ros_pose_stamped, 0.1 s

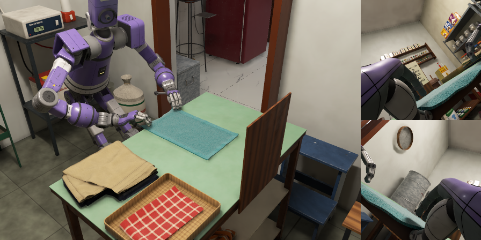R 503 -102 811, 67 47 -57, 47 33 82, 27, tips 15 25 125, 21 68 125, 4 67 126, -12 67 122. L 502 105 810, 68 -46 -57, -47 33 -82, 27, tips 15 -25 125, 21 -67 125, 4 -67 125, -12 -67 122. Base. Camera 1595 -1064 1766, -56 62 -54, 75 66 -2
right_pose: {position: {x: 0.5031, y: -0.1016, z: 0.8114}, orientation: {x: 0.408, y: 0.788, z: 0.409, w: 0.213}}
right_gripper: {position: 0.0269}
right_thumb: {thumb_x: 0.0151, thumb_y: 0.0254, thumb_z: 0.1245}
right_index: {index_x: 0.0211, index_y: 0.0676, index_z: 0.1252}
right_middle: {middle_x: 0.0045, middle_y: 0.0669, middle_z: 0.1255}
right_ring: {ring_x: -0.0122, ring_y: 0.0671, ring_z: 0.1216}
left_pose: {position: {x: 0.5024, y: 0.1050, z: 0.8100}, orientation: {x: -0.411, y: 0.786, z: -0.407, w: 0.217}}
left_gripper: {position: 0.0269}
left_thumb: {thumb_x: 0.0151, thumb_y: -0.0248, thumb_z: 0.1247}
left_index: {index_x: 0.0213, index_y: -0.0667, index_z: 0.1254}
left_middle: {middle_x: 0.0043, middle_y: -0.0668, middle_z: 0.1252}
left_ring: {ring_x: -0.0120, ring_y: -0.0669, ring_z: 0.1218}
base: {forward: 0.0000, left: 0.0000, turn_left: 0.000}

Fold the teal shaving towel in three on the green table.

right_pose: {position: {x: 0.5023, y: -0.1022, z: 0.8124}, orientation: {x: 0.409, y: 0.788, z: 0.408, w: 0.214}}
right_gripper: {position: 0.0183}
right_thumb: {thumb_x: 0.0151, thumb_y: 0.0304, thumb_z: 0.1245}
right_index: {index_x: 0.0211, index_y: 0.0626, index_z: 0.1252}
right_middle: {middle_x: 0.0045, middle_y: 0.0619, middle_z: 0.1255}
right_ring: {ring_x: -0.0122, ring_y: 0.0621, ring_z: 0.1216}
left_pose: {position: {x: 0.5010, y: 0.1051, z: 0.8120}, orientation: {x: -0.411, y: 0.786, z: -0.407, w: 0.218}}
left_gripper: {position: 0.0183}
left_thumb: {thumb_x: 0.0151, thumb_y: -0.0298, thumb_z: 0.1247}
left_index: {index_x: 0.0213, index_y: -0.0617, index_z: 0.1254}
left_middle: {middle_x: 0.0043, middle_y: -0.0618, middle_z: 0.1252}
left_ring: {ring_x: -0.0130, ring_y: -0.0619, ring_z: 0.1218}
